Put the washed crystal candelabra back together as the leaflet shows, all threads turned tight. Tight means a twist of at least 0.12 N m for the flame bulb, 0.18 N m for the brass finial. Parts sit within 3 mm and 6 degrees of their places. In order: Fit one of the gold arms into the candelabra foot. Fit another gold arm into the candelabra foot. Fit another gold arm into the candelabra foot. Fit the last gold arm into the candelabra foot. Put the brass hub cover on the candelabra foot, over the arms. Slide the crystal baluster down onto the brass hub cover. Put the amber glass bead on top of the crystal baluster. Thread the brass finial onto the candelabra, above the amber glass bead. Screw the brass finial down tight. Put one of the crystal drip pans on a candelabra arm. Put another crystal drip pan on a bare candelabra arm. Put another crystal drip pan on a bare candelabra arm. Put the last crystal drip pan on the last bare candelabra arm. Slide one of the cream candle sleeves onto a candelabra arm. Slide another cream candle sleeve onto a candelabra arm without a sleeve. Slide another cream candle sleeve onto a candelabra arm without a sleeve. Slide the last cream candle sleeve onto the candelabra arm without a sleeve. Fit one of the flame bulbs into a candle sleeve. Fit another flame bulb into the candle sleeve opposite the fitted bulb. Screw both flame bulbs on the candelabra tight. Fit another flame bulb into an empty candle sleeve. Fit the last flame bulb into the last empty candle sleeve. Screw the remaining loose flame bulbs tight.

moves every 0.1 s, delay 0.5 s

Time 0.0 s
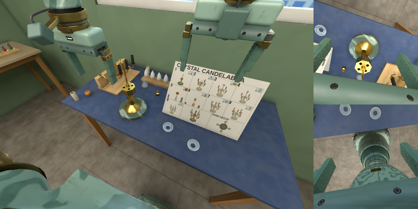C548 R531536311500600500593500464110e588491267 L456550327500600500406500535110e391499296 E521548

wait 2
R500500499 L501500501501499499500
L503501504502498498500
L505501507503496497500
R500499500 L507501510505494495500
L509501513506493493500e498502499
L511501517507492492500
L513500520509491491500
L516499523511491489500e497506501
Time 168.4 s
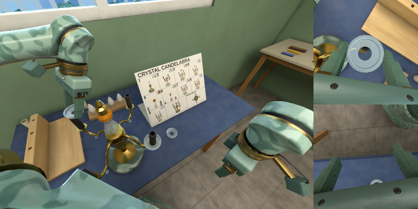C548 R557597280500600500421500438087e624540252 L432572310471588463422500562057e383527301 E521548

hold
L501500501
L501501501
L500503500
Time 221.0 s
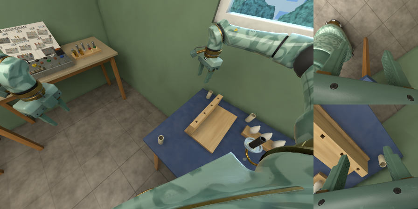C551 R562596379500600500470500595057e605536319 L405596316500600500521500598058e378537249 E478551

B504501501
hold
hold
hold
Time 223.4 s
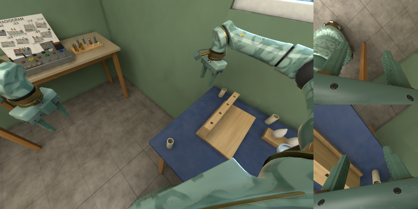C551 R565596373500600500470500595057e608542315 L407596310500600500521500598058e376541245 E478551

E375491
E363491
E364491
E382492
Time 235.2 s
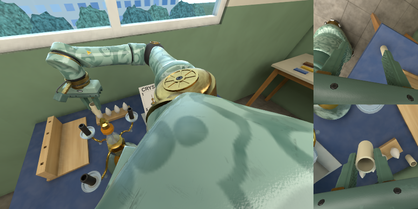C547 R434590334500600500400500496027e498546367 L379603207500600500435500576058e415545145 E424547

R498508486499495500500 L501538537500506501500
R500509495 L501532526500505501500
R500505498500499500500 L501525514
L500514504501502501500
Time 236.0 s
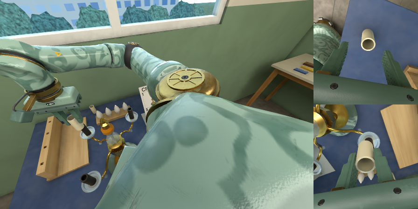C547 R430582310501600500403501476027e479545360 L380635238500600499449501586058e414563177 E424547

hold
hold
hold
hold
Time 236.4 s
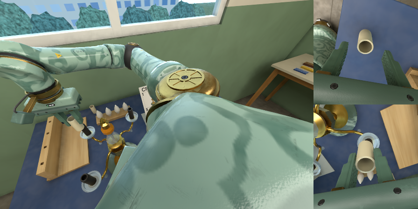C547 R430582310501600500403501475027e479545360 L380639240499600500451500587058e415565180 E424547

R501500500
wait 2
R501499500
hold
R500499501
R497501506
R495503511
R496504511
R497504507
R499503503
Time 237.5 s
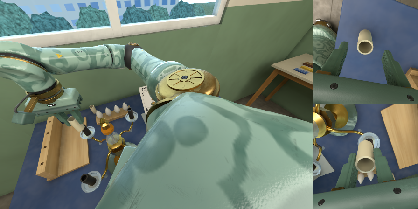C547 R431582310501600500403501475027e479546360 L380639239499600500451500587058e415565179 E424547

hold
hold
hold
R500499499
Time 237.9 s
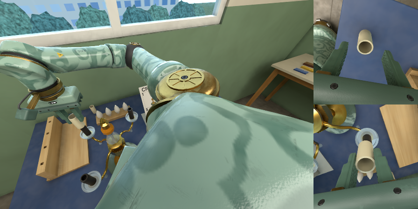C547 R429584314501600500403501475027e481546361 L380639239499600500451500587058e415565179 E424547

R499500499
R499502499
R500504500
R501504500
R501504500
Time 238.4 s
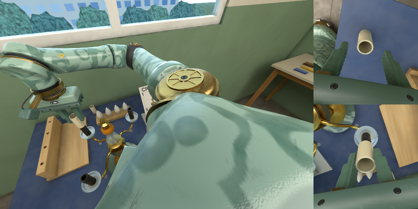C547 R428584314501600500403501475027e481546361 L380639239499600500451500587058e415565179 E424547

hold
hold
hold
R501510499
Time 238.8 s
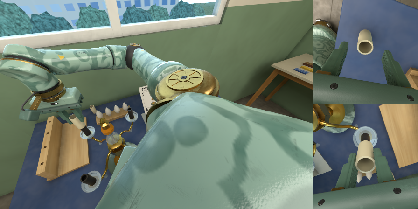C547 R428586314501600500403501475027e481546361 L380639239499600500451500587058e415565179 E424547

R501521499
R501528500
R501527500
R501521500
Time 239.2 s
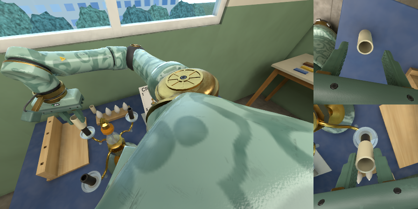C547 R428587314501600500403501475027e481547361 L380639239499600500451500587058e415565179 E424547

R501514499
R501507499
R501502499500500500515
hold
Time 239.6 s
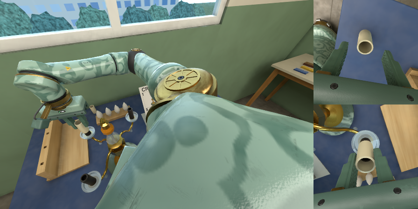C547 R428596314501600500403501475027e482551361 L380639239499600500451500587058e415565179 E424547

hold
R500499500
hold
hold
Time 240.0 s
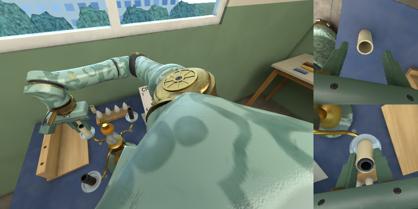C547 R428600314501600500403501475027e483554361 L380639239499600500451500587058e415565179 E424547

R500498500
R501489500
R500479501500499500516
R496473507502497502500
R492476515504495504500
R486495527505493505500
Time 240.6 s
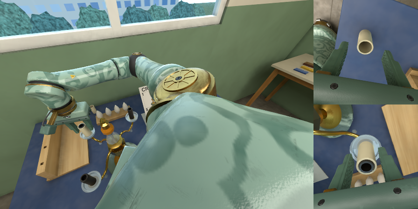C547 R428601314501600500403501476042e483554361 L380639239499600500451500587058e415565179 E424547

R480516538506491505500
R477528544507491505500
R477530545507492505500
R477529544507492505500
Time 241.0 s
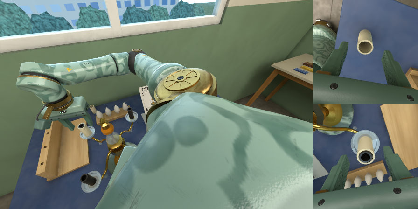C547 R428594315499600501404500474058e483550361 L380639239499600500451500587058e415565179 E424547

R477529544507491505500
R477530545508491505500
R477530545508492505500
R477530544508492505500
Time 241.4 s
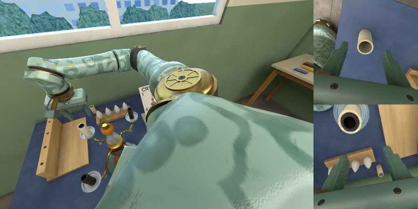C547 R420597329492599509407496462058e486549363 L380639239499600500451500587058e415565179 E424547

R477529544509491505500
R476529545509491505500
R476529544509492505500
R478529542509492505500
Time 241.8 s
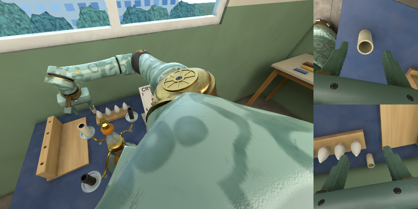C547 R410610348484597517413494451058e487553363 L380639239499600500451500587058e415565179 E424547

R479529540509492504500
R486527528507494503500
R493521513505496503500
R497514504504497502500
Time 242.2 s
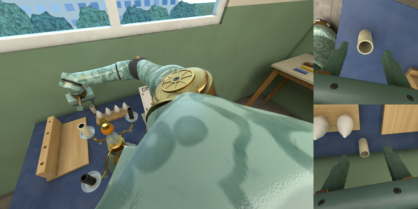C547 R400622366476594525420496440058e485559360 L380639239499600500451500587058e415565179 E424547

R499507502
hold
hold
hold
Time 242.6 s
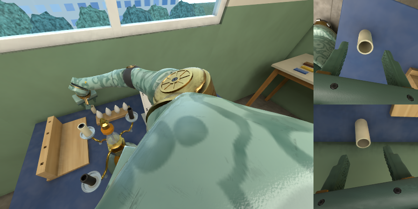C547 R392634382469590532427499432058e478565354 L380639239499600500451500587058e415565179 E424547

hold
R500509500
R499518500
R499522500
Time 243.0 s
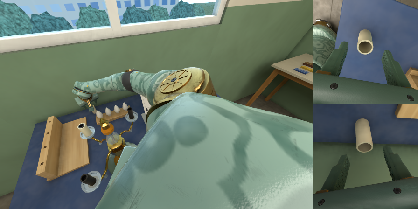C547 R391638383467588534429500430058e477567352 L380639239499600500451500587058e415565179 E424547

R500520500
R501512500
R501504500500500501460
R500500500500500501460
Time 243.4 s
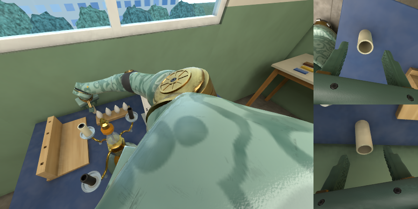C547 R391641383467588534429500430058e477568352 L380639239499600500451500587058e415565179 E424547

R500499500500500500460
hold
hold
hold
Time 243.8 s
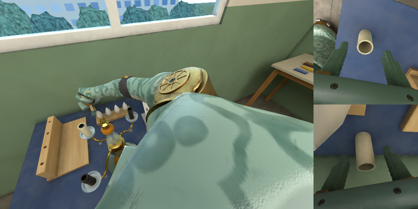C547 R391647383467588534429500430055e474571348 L380639239499600500451500587058e415565179 E424547

hold
hold
R501498500
R501490500
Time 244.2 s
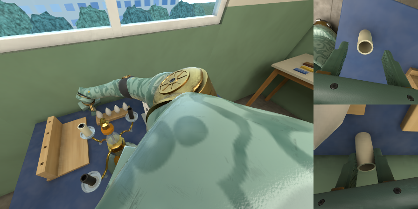C547 R391647384467588534429500430027e474571348 L380639239499600500451500587058e415565179 E424547

R502479499501503500500
R506465497500513500500
R513457494500524500500e505471517
R525457487500531500500e506464519
R535463481500532500500e508463518
R541469476499532499500e508464515
R544472475499532499500e506468511
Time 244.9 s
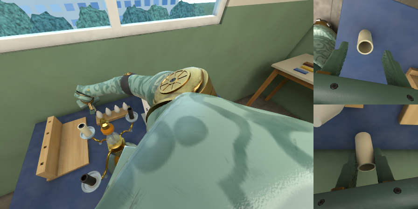C547 R391642383468588536426500433027e476570350 L380639239499600500451500587058e415565179 E424547

R544473474499531499500e505471508
R544472473499531499500e504471506 L500499500
R544472473499531498500e504474505
R543471472500532498500
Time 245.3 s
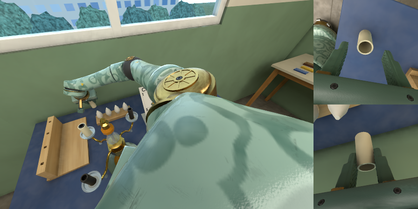C547 R402625377484587546405499469027e479557358 L380639239499600500451500587058e415565179 E424547

R543472472500531499500
R543471471500531499500e509481504
R543472471499531499500e510482504
R543471470499532499500e512481504
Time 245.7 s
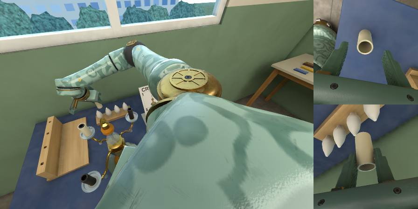C547 R420613366505588548401499512027e483544362 L380639240499600500451500587058e415565180 E424547

R542472470499531499500e514485504
R541471470499531499500e517486505
R541472470499531499500e519490505
R539474472500529499500e521496505
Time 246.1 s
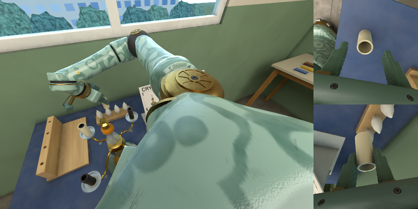C547 R438601355524588541415499553027e486536364 L380639239499600500451500587058e415565179 E424547

R530478478500523499500e518501504
R521485484499516498500
R511492490499509499500
R505496495500504499500
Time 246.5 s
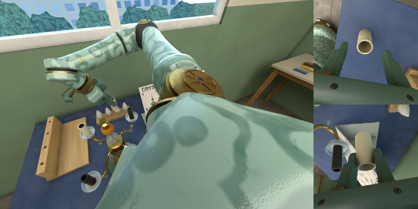C547 R455590343539588526446499584027e493529366 L380639240499600500451500587058e415565180 E424547

hold
hold
hold
hold
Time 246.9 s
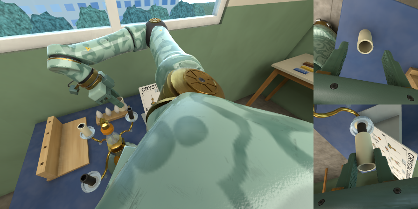C547 R466582334546588513473500596027e500529368 L380639240499600500451500587058e415565180 E424547

hold
R509501503499500501500
R517502506
R517503506
R512504504
hold
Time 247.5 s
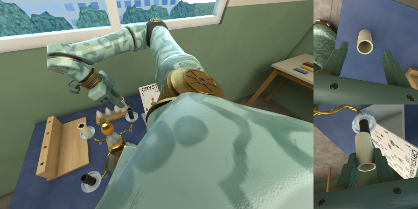C547 R467581334547587512475500597027e501529368 L380639240499600500451500587058e415565179 E424547

hold
R501500500499500500500
R501500500
hold
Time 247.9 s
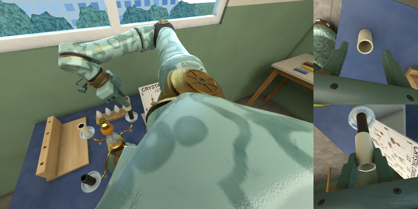C547 R472583336546588511475501597027e507531369 L380639239499600500451500587058e415565179 E424547

hold
hold
R499500500
R499501500
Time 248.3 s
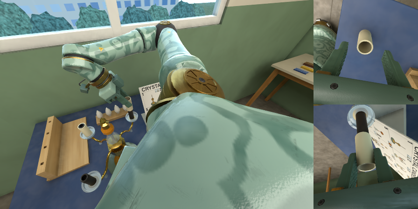C547 R473583336546588511475501597027e509531370 L380639240499600500451500587058e415565179 E424547

R500503499
R501504499
R501504500
R500503500
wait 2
